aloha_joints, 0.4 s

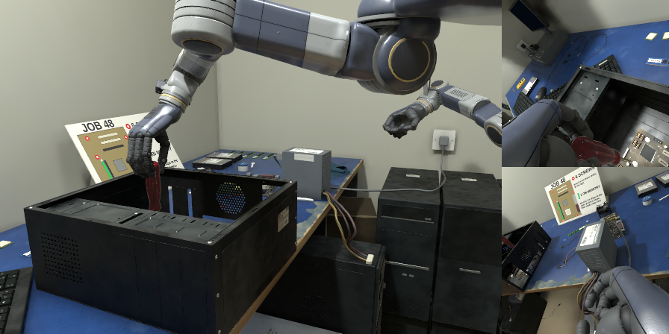R joints 43 59 -37 51 92 -109 -6, 501 -244 217, -61 62 -49, 78 59 -22, 7, tips 17 31 106, 18 63 108, 6 44 74, -10 40 66, -21 39 59. L joints 73 101 -103 84 72 -95 113, 414 541 212, -4 -4 -100, 24 -97 3, 23, tips 15 -30 124, 22 -67 125, 4 -68 125, -13 -62 121, -28 -65 109. Torso joints 663. Base. Camera -416 692 411, 88 -41 -24, -42 -91 -2
[1.281, 1.771, -1.798, 1.467, 1.250, -1.656, 1.975, 0.23, 0.015, -0.030, 0.124, 0.022, -0.067, 0.125, 0.004, -0.068, 0.125, -0.013, -0.062, 0.121, -0.028, -0.065, 0.109, 0.745, 1.022, -0.639, 0.895, 1.602, -1.906, -0.098, 0.08, 0.017, 0.031, 0.106, 0.018, 0.063, 0.108, 0.006, 0.044, 0.074, -0.010, 0.040, 0.066, -0.021, 0.039, 0.059, 0.663, 0.000, 0.000, 0.000]

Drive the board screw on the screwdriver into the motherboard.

[1.056, 1.745, -1.933, 1.016, 1.605, -1.891, 2.493, 0.08, 0.020, -0.067, 0.105, 0.021, -0.045, 0.117, 0.005, -0.052, 0.118, -0.013, -0.063, 0.121, -0.028, -0.066, 0.109, 0.747, 1.021, -0.639, 0.898, 1.602, -1.906, -0.097, 0.08, 0.017, 0.031, 0.106, 0.017, 0.064, 0.108, 0.006, 0.044, 0.074, -0.010, 0.040, 0.066, -0.021, 0.039, 0.059, 0.663, 0.000, 0.000, 0.000]
